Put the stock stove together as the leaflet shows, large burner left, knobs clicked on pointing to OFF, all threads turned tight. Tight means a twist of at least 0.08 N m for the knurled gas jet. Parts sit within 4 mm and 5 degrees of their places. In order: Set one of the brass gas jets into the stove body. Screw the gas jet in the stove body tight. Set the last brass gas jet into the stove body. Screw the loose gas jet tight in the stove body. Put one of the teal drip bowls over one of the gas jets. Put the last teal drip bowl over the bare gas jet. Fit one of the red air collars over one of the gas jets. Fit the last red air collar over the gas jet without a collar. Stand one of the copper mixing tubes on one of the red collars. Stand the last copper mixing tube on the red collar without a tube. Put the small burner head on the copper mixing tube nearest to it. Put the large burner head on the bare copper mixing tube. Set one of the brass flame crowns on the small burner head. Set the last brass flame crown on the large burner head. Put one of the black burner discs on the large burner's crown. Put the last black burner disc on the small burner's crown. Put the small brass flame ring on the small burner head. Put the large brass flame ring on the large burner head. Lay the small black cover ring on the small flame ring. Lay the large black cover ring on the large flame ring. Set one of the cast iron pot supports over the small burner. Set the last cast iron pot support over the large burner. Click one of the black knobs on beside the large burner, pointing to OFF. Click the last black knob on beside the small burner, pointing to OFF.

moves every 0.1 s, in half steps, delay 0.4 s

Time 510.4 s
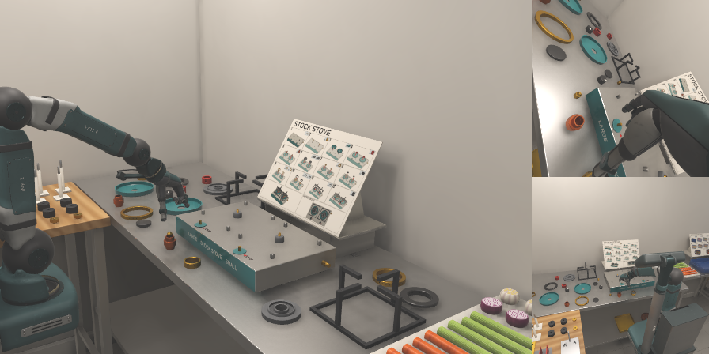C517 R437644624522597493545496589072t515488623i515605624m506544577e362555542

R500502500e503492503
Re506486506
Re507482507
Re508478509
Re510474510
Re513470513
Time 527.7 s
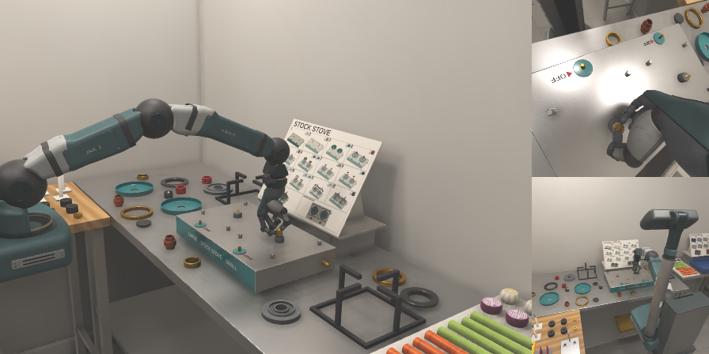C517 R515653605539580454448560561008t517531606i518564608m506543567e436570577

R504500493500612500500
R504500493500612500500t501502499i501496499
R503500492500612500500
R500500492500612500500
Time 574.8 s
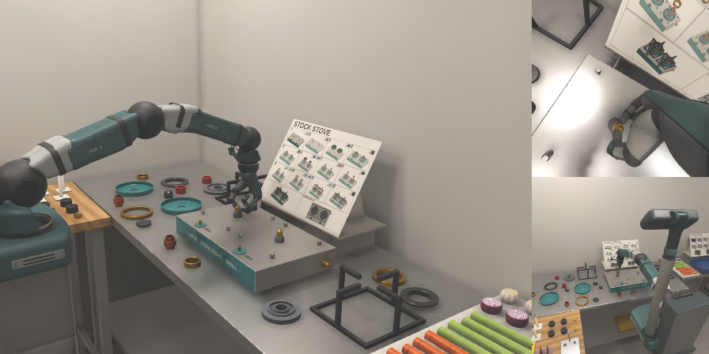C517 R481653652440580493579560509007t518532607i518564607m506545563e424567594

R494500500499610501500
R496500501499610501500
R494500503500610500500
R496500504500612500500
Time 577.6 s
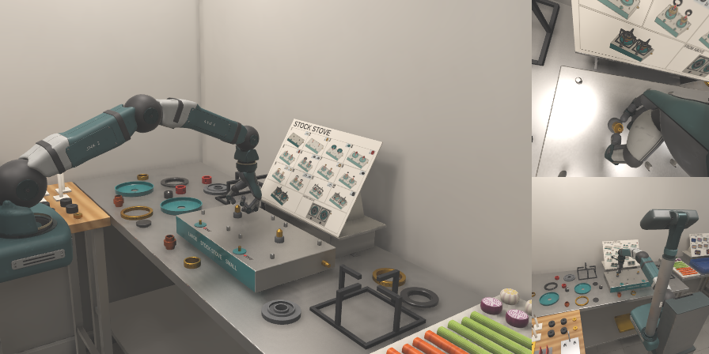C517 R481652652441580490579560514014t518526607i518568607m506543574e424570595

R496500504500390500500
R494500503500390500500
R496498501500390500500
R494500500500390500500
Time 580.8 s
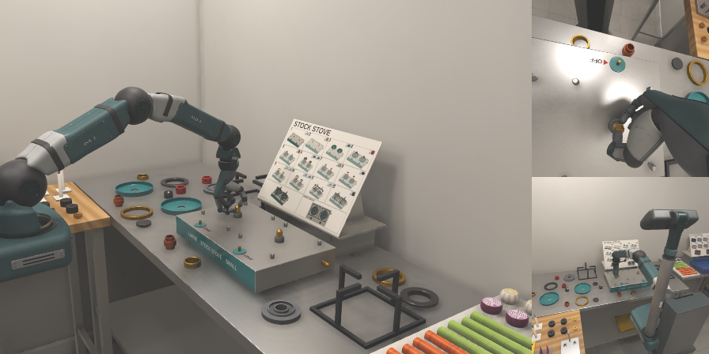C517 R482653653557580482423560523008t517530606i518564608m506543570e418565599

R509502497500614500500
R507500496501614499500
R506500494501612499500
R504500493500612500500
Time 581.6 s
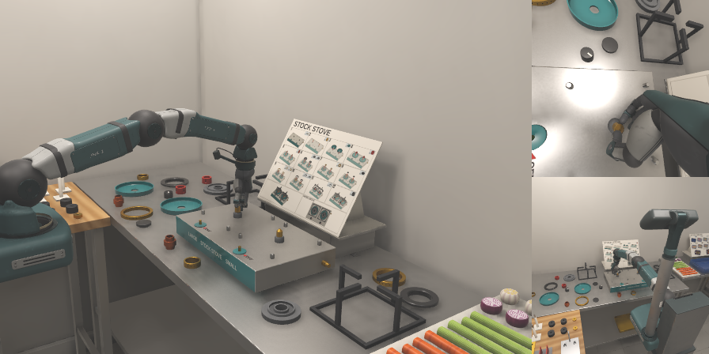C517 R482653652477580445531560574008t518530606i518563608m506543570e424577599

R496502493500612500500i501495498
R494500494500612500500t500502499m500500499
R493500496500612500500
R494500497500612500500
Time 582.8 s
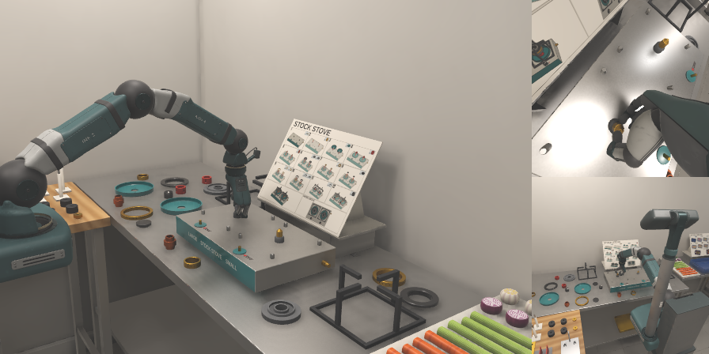C517 R481654653487580559518560422008t517531606i518563608m506544567e418555592

R500500506500540500500t500502499i500498499
R501496504t500499500i500501500m500500501
R501494504500502500500t500496500i500503500
R503492503500496500500t500494502i500504500
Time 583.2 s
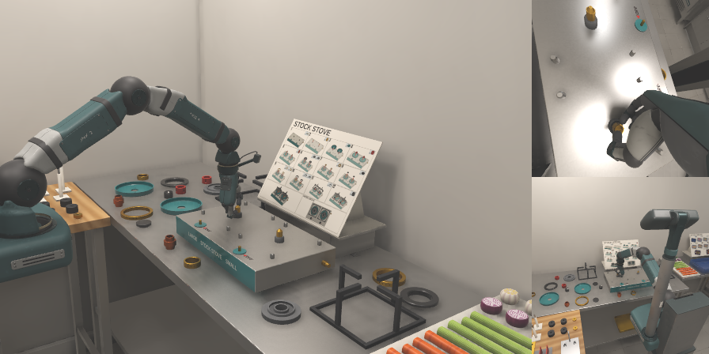C517 R481654654530580553461561431008t518531606i518563608m506544566e416555594

R501494501500472500500t500496500
R501498499500444500500
R501500496500418500500m500500502
R504500496500400500500m500499505
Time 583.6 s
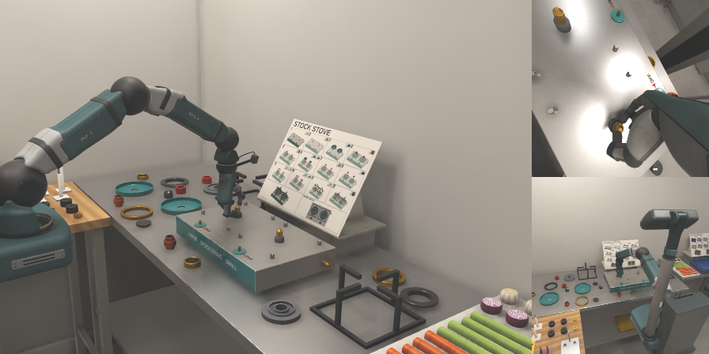C517 R482653654535580549453560435011t518529606i518566608m506544567e416555594

R506500497500392500500m500500505
R506500497500388500500m500500505
R504500499500388500500
R506500500500390500500
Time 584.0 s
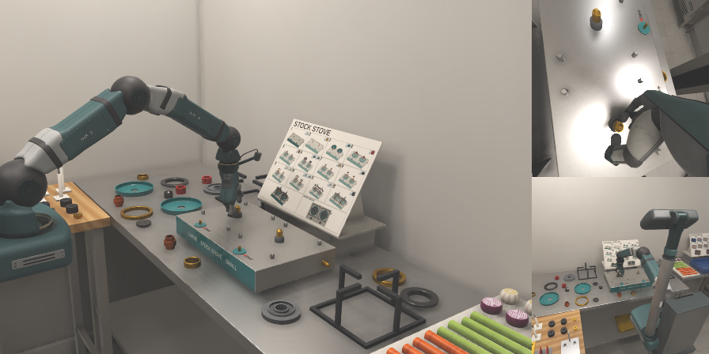C517 R481652654509580560489560421015t518526606i518568608m506544568e417555592

R506500503500390500500m500500501
R504500504500390500500
R503500503500390500500
R501500504501390499500
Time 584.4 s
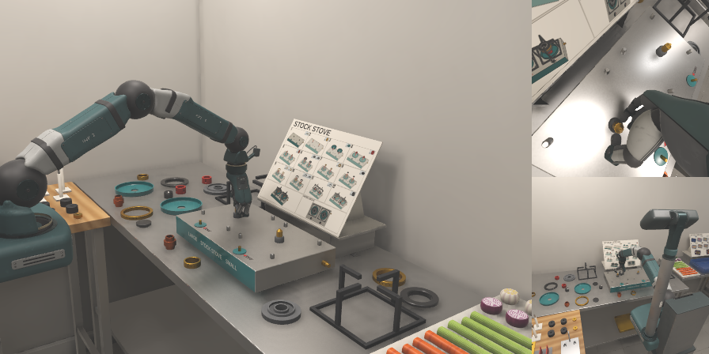C517 R480652653461580546551560439015t518526606i518568608m506544573e421559592

R501500504501388499500
R500500506500388500500
R500500506500390500500
R499500504500390500500
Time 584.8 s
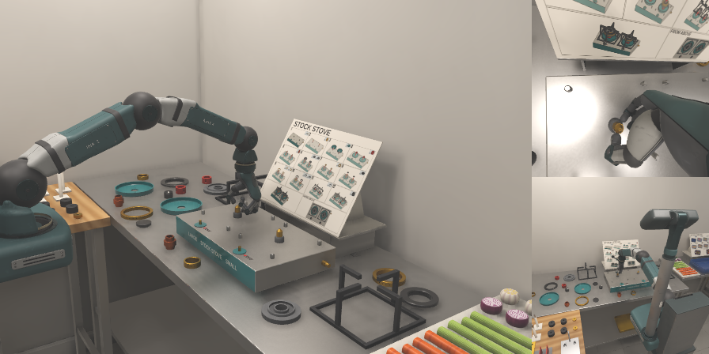C517 R481652652440580502580560497015t518526606i518568608m506544574e424567594

R497500503500390500500
R497500503500390500500
R497500503500390500500
R496500501500390500500
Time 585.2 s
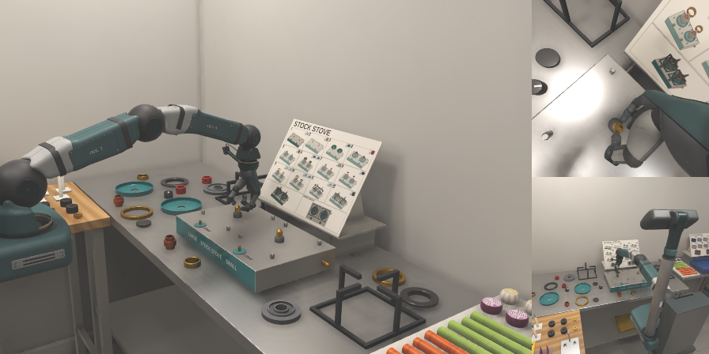C517 R481652652458580457556560557015t518526606i518568608m506544574e424575598

R494500500500390500500
R494500500500390500500
R494498500499390501500
R496498499499390501500
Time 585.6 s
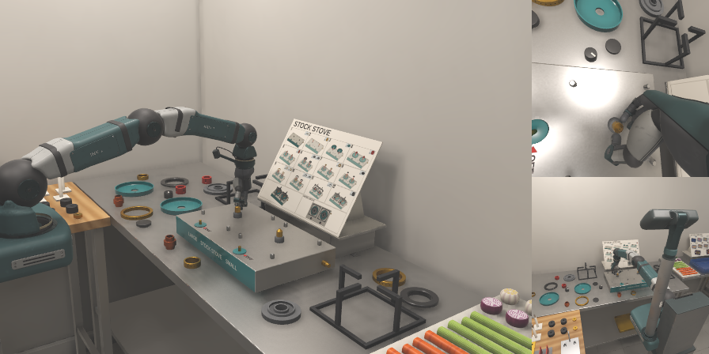C517 R483652652504580440495560580015t518526606i518568608m506544574e422574600

R496500496500390500500
R496500496500388500500
R496498496500388500500
R499500496500394500500
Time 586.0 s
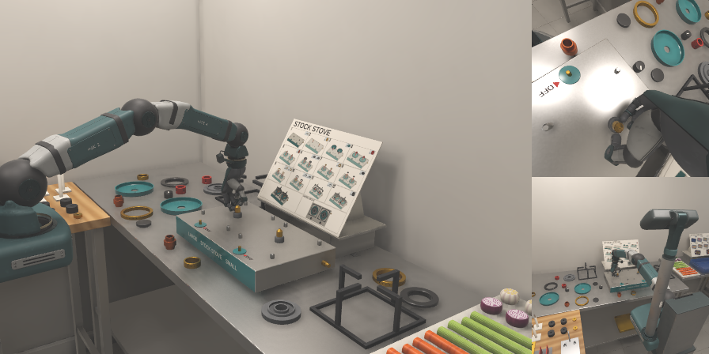C517 R483652653547580463437560549015t518526606i518568608m506544574e419567600

R499500496500408500500
R500500497500428500500t500505500i500495500
R500504497500460500500
R500508500i500495500
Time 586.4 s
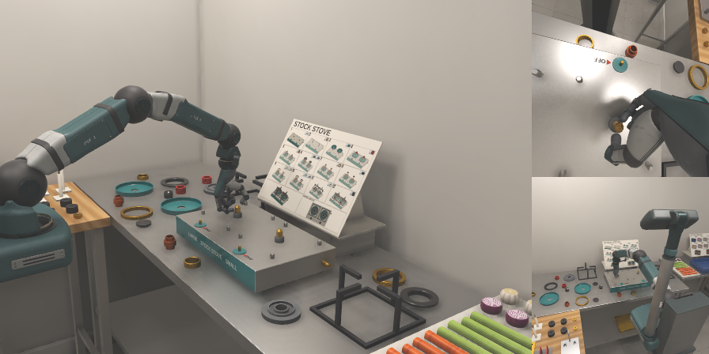C517 R483652654560580511422560487015t518526606i518568608m506544574e416558597

R501508501i500501500
Rt500502500
hold
Rt500499499i500497499
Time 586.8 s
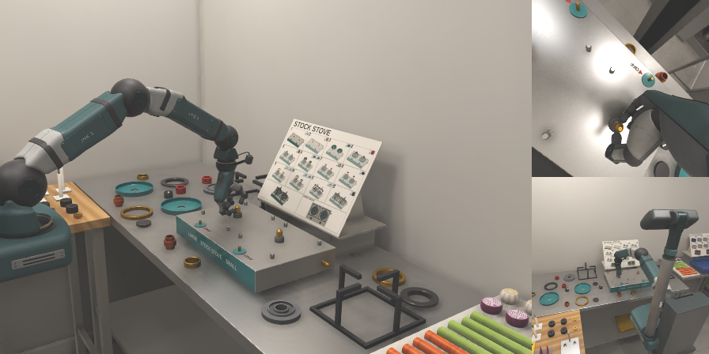C517 R482653654550580535435560454009t518530606i518564608m506544574e416556595

Rt500500499i501495499m500500498
Rt500501499i501494499m500500497
R503500500500504500500m500500497
R503498503500528500500m500500497
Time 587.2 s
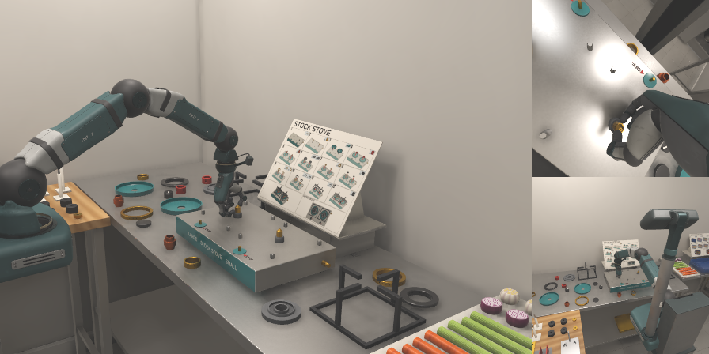C517 R482654654550580535435560455008t518531606i518565607m506544574e416557595

R504500504500556500500
R503500506500584500500
R504500507500602500500
R506500506500610500500
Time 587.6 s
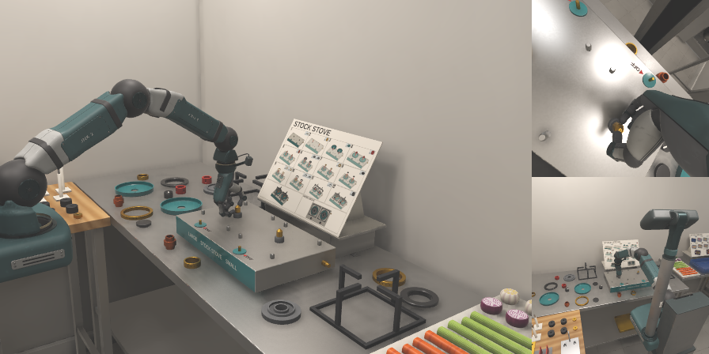C517 R482654654552580530431560460008t517530606i518563608m506544571e416557596

R507500504501612499500
R508500503501612499500
R508500503500612500500
R508500500500614500500
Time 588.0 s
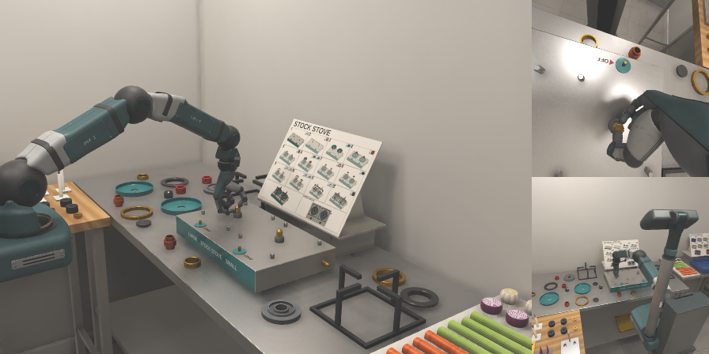C517 R482654653559580489421560514008t517531606i518563608m506544570e417563599

R509500497501614499500
R507500496501612499500
R507500496500612500500t501502499
R506502494500612500500
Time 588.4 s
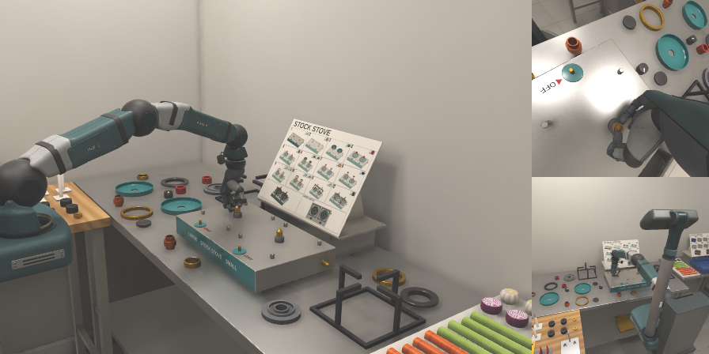C517 R482654652531580448459560568008t517531606i518563608m506544570e421573601

R504500493500612500500
R503500492500612500500
R501502493500612500500
R500502492500612500500
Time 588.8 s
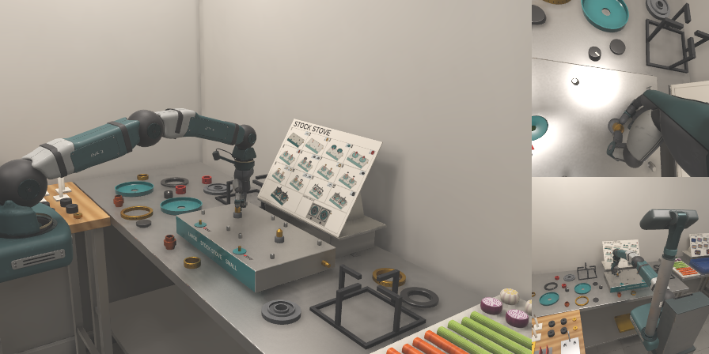C517 R482654652483580442523560576008t518531606i518563608m506544570e424577599

R497500491500612500500
R496502493500612500500
R494502494500612500500
R493500496500612500500
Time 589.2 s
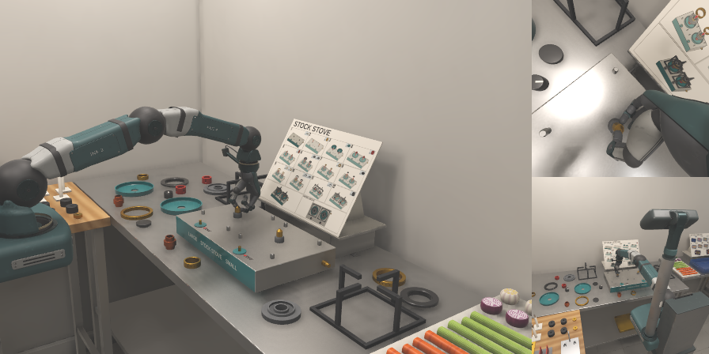C517 R481654652446580474572560534007t518531606i518563608m506544570e425572596

R493500499500612500500
R493502499500612500500
R492502500500610500500
R491500503499612501500
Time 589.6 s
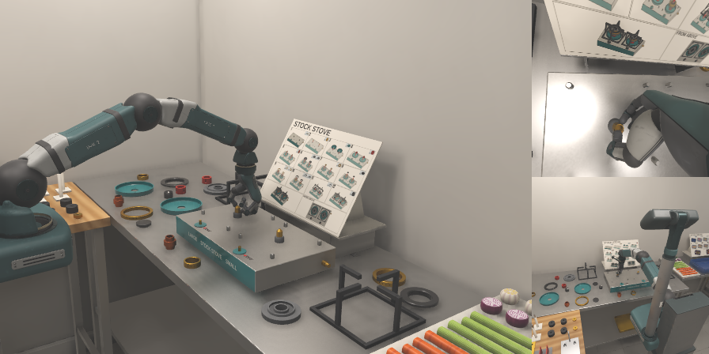C517 R481654652445580524574560469007t518531606i518563608m506544570e423563592

R493500504499612501500
R494502506500612500500
R496502507500608500500
R496500507500592500500
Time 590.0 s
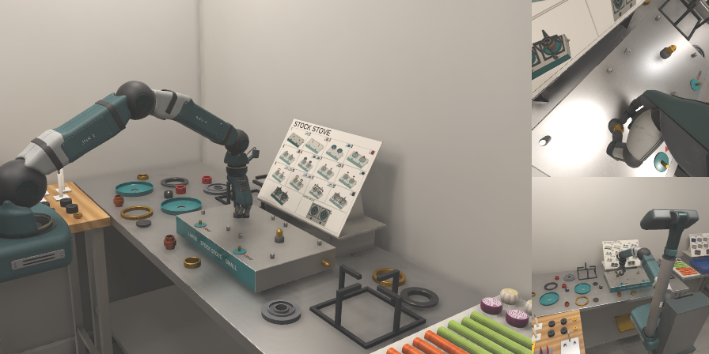C517 R481654653481580557526560425007t518531606i518563608m506544570e419556592

R499500507500572500500t500501500i500497499
R500498506500540500500t500501500i500499500
R500496506500514500500t500499500i500501500
R501494504t500496501i500503500
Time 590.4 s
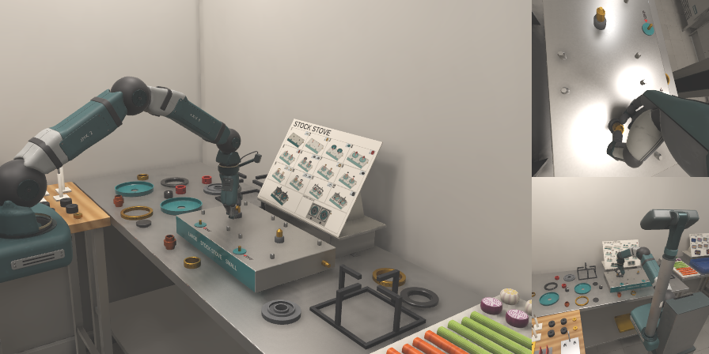C517 R481654654526580554466561428007t518531606i518563608m506544570e416555593

R500494503500496500500t500495500i500503500
R500496500500472500500
R501498499500444500500m500500501
R504498496500416500500i500501500m500500502
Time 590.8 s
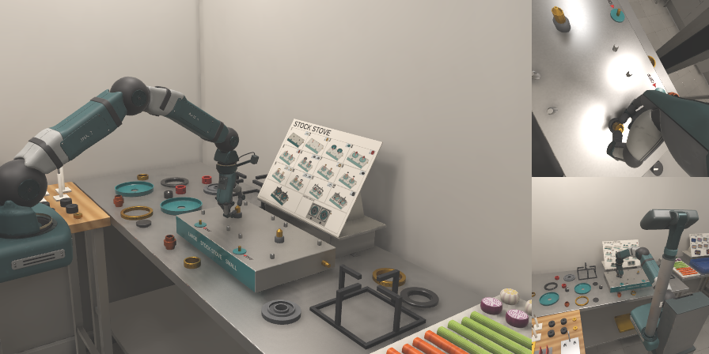C517 R482653654536580549453561436010t518530606i518566608m506544570e416555594

R504500496500398500500t499500500m500500503
R506500497500392500500m500500503
R504500499500390500500
R504500499500388500500m500500502
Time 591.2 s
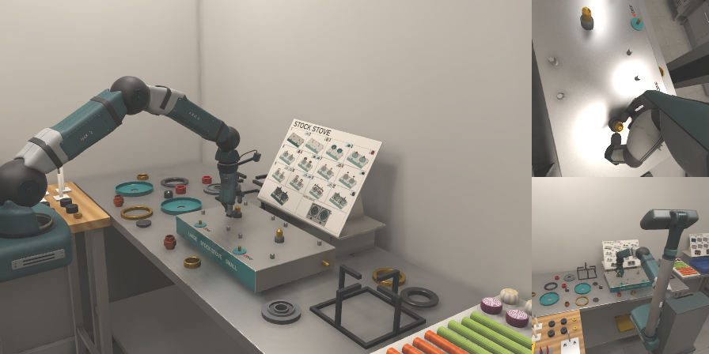C517 R481652654514580559481560423014t518526606i518567608m506544570e417554593

R506500500500390500500
R506500503500390500500
R504500504500390500500
R503500503500390500500
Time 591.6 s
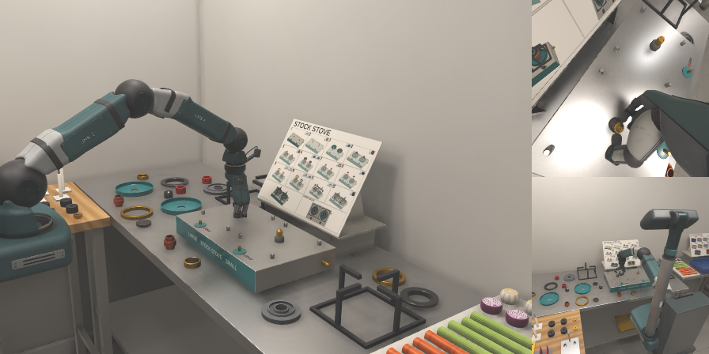C517 R480652653466580550545560434015t517526606i518568608m506544573e420558592

R503500503501390499500
R501500504501388499500
R500500506500388500500
R500500506500390500500
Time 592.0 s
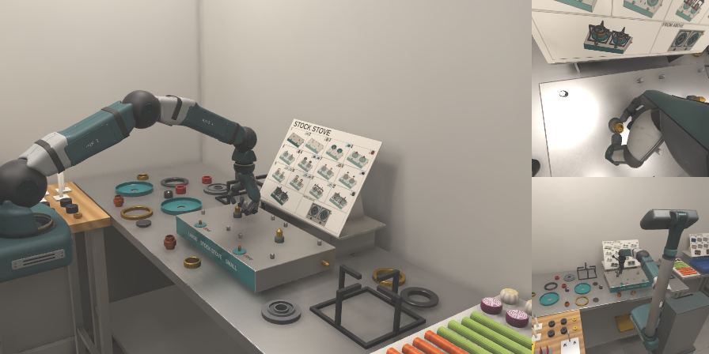C517 R480652652440580509579560488015t517526606i518568608m506544574e424565593

R499500504500390500500
R497500503500390500500
R496500504500390500500
R496500504500390500500
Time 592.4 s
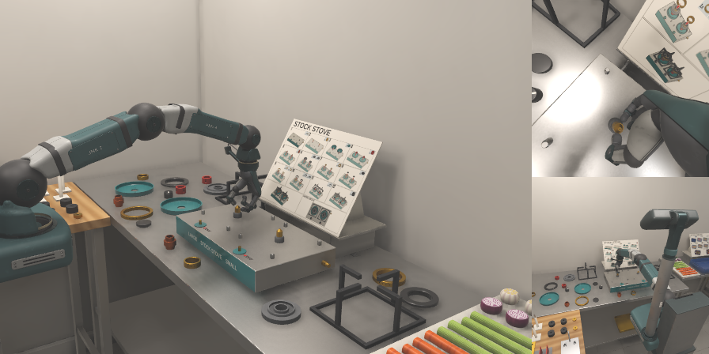C517 R481652652454580462561560551015t517526606i518568608m506544574e425574597

R496500501500390500500
R494500500500390500500
R494500500500390500500
R496498499499388501500
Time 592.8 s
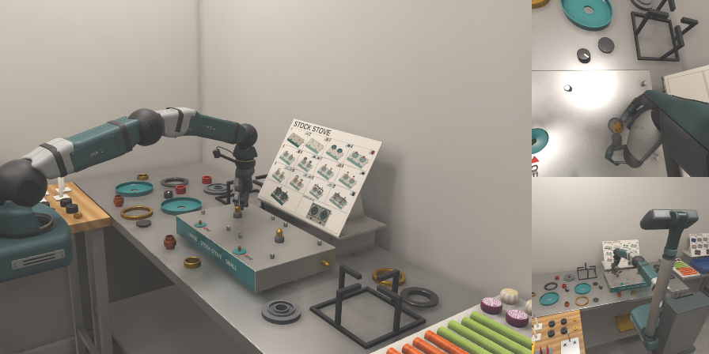C517 R482653652498580440503560580015t517526606i518568608m506544574e423576600

R496498499499388501500
R494500497500390500500
R496500496500390500500
R497498494500390500500
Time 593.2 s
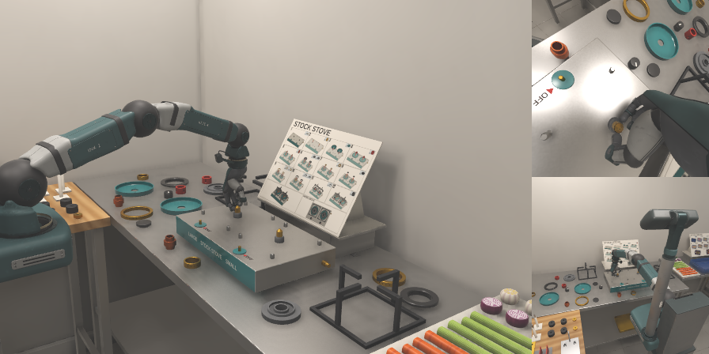C517 R483653652543580458443560556015t517526606i518568608m506544574e419569600

R499500496500392500500
R499500496500408500500
R500500497500430500500t501505501i500494500
R500504497500460500500
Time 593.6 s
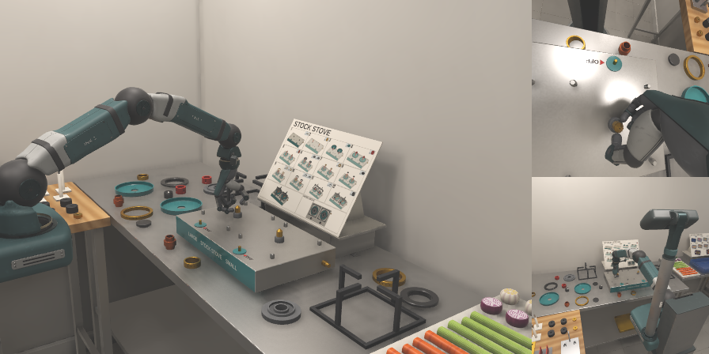C517 R483653653560580504420560495015t517526606i518568608m506544574e416560597

R500508500
R501506501t500502500i500501500
R504504501i500502500
Rt500498499i501498499
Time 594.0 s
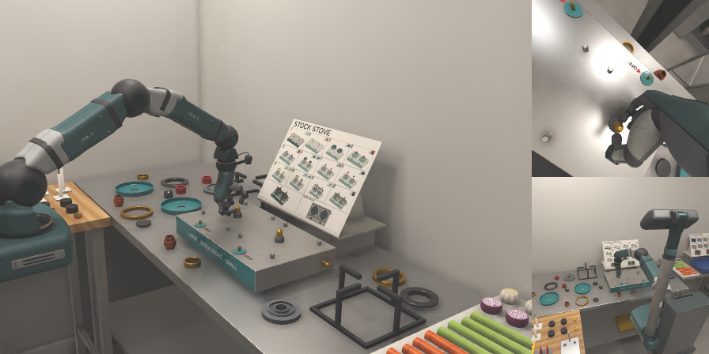C517 R482653654550580534434560455010t517529607i517565608m506544574e416556595

Rt500500498i501495498m500500498
Ri501495499m500500497
Ri500495499m500500497
R504500501500504500500m500500497
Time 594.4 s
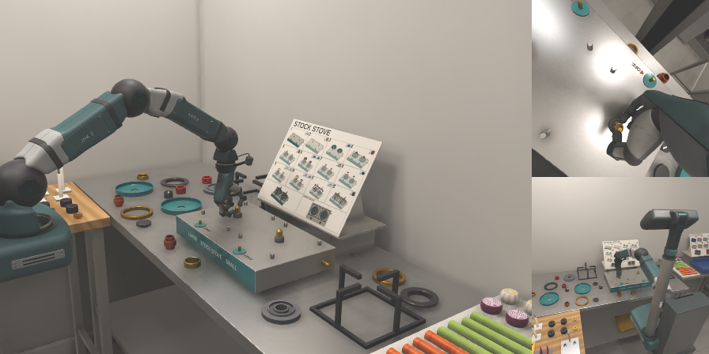C517 R482654654550580535435560454008t518531607i518565607m506544574e416557595

R503500503500526500500
R504500504500552500500
R504500507500578500500
R504500507500596500500
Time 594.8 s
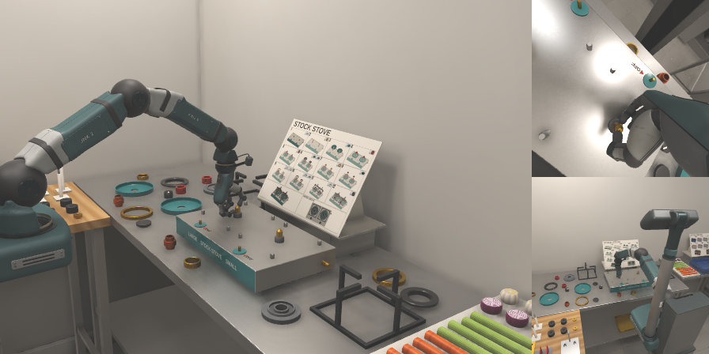C517 R482654654550580534434560455008t517531605i518563607m507544571e416557596

R507500507501602499500
R507500507501602499500t500501500
R508500506500604500500
R508502503500604500500
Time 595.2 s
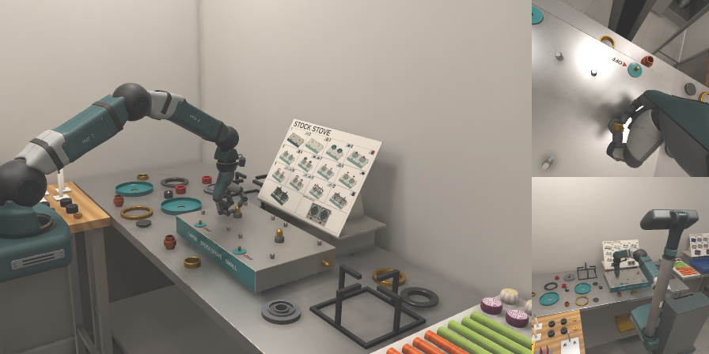C517 R482654653560580504420560495008t517531605i518563608m507544570e417561598

R508502500501604499500
R510502499501604499500
R509502497500604500500
R509502497500600500500
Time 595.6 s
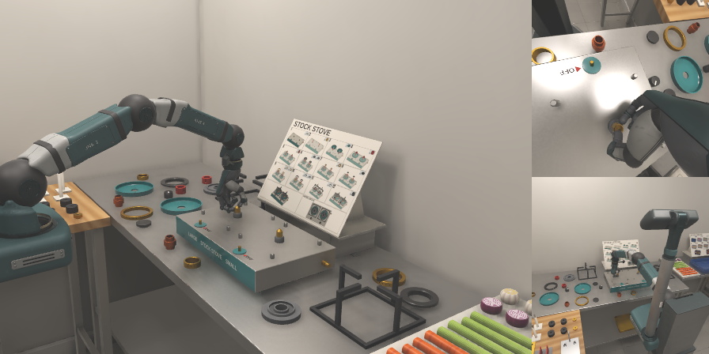C517 R482654653546580461439560551007t517531606i518562607m507544570e419569600

R507502496500586500500
R506502494500568500500i500498500
R503502494500538500500i500499500
R501500496500514500500t500499500i500501500
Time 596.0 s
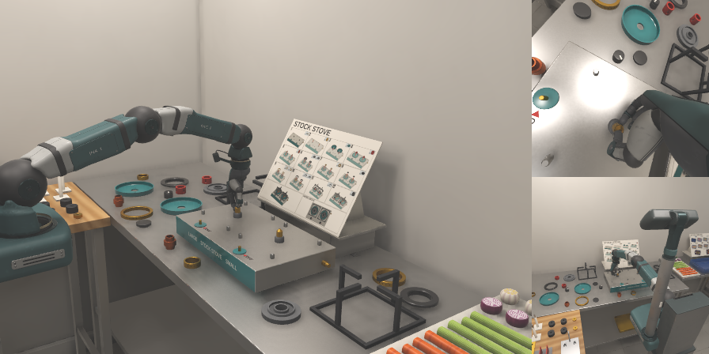C517 R482654652507580440491560579006t517531606i518561607m507544570e422576600

R501498496t500496500i500503500
R501494496501502499500t500499500i500501500
R500492497510498490500t500497500i500502500
R497492497519492479500t499496500i499505500m500500501
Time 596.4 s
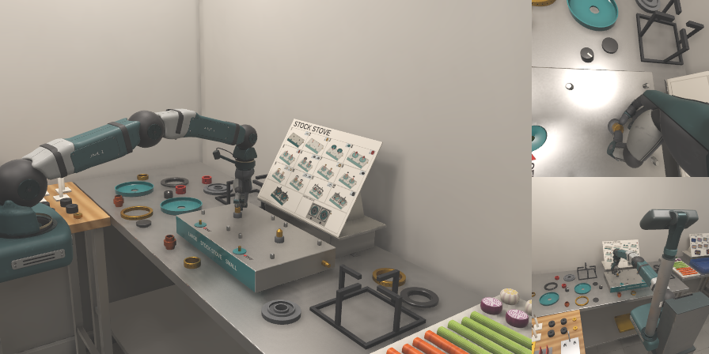C517 R482653652488580441516560578007t517531606i518562607m507544570e424578600

R496494496527488468500t500496500m500500503
R496498496534486458500i499504501m500500504
R496500496537484452500t500499501
R494504497539482448500
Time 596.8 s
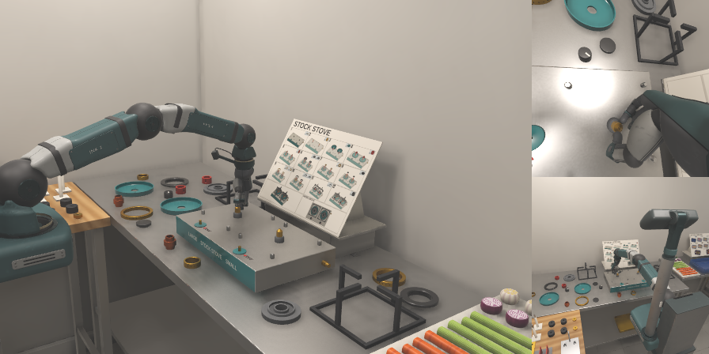C517 R482652652495584447519553583012t517527606i518565607m507544570e421566597

R496506499534484449500
R497508500529488458500t500501500i500499500m500500501
R500508500520492469500
R501504501513496479500
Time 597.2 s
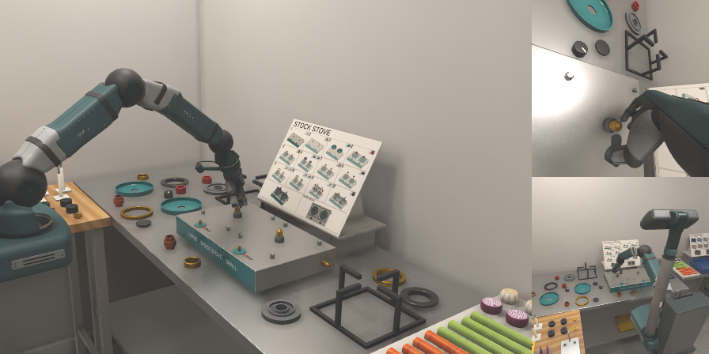C517 R483653652531591472521522595017t517525606i517569608m507544574e412546589

R501502501507498490500
hold
hold
hold
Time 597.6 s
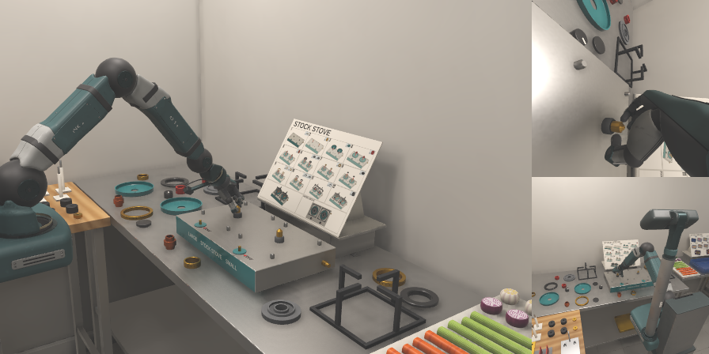C517 R484654652554584490518501598016t517525606i517568608m507544574e410543587

Rt501504500i501495500
hold
Ri501495500
Rt500503500i500495500
Ri500495500
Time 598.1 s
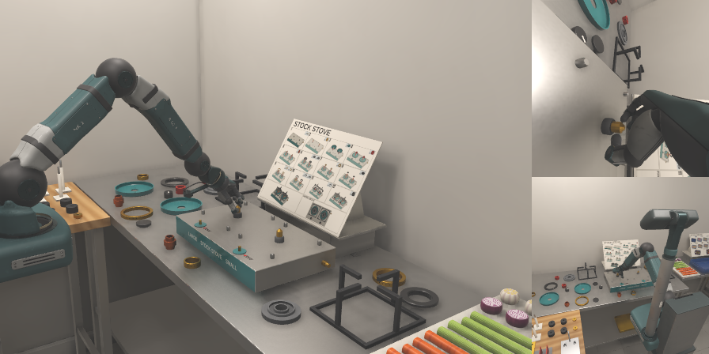C517 R484654652555583490517500598014t517526606i517568608m507544574e410543587

Rt500502500i500495500
Rt500498499i500499499
Rt501507496i502492495m500500498
Rt502516492i504485490m500500497
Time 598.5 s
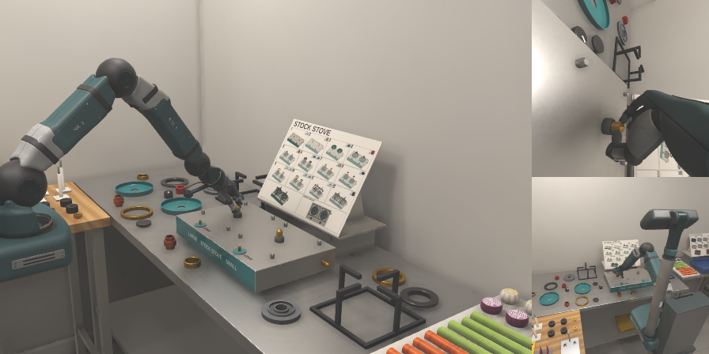C517 R484654652555583490517500598007t517530607i518561608m507544574e410543588

Rt502521489i504480486m500500497
Ri504481488m500500497
Rt502521489i505479487m500500497
Rm500500497
Rt502520488i505478485m500500497
hold
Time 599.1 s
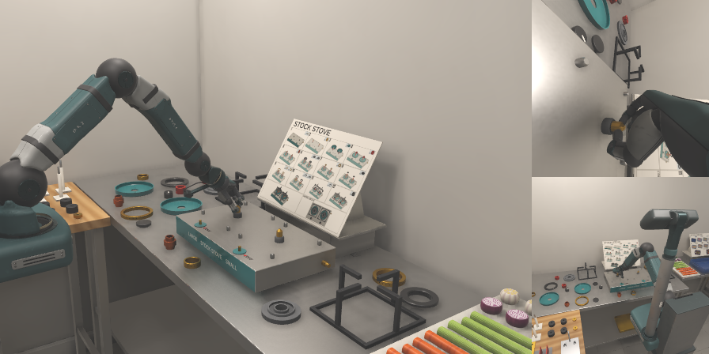C517 R484654652555583490517500598004t518533605i518560607m507544571e410543588

Rm500500497
R501502499501508510500
R501502499506516520500m500500497
R501502499508526528500
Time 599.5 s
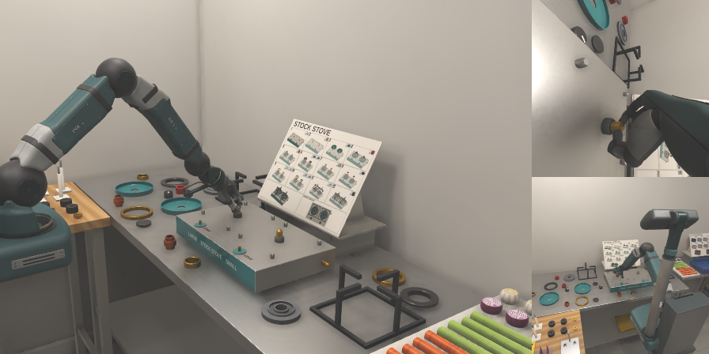C517 R484654652555583491517500598004t518533606i518560608m507544567e410543587

R501502499511534534500
R501502499512540535500m500501498
R501502499517544534500
R500502497520546531500
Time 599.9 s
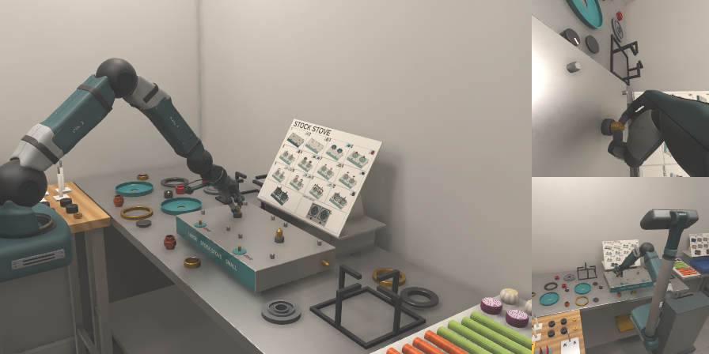C517 R484654652542590488529499596004t517533606i518560608m507544564e411543587

R500502497522550531500
R500504497524552530500t506521486
R500504497527552527500
R499504496531552523500
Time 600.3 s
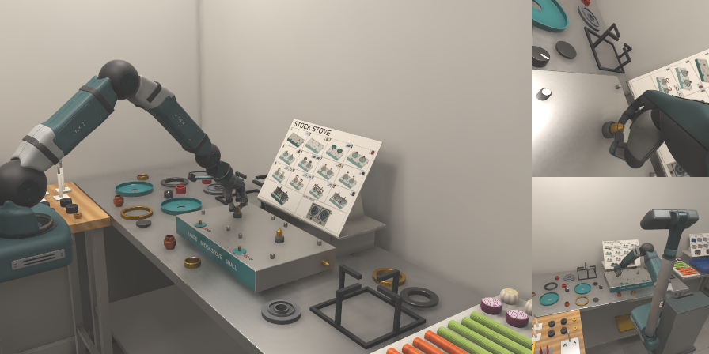C517 R483654652515598491558499582004t514533607i518560608m507545563e412544587

R497504497534552520500
R499504499534548517500
R499504499534544514500
R497504500537542512500t511521486i505479486
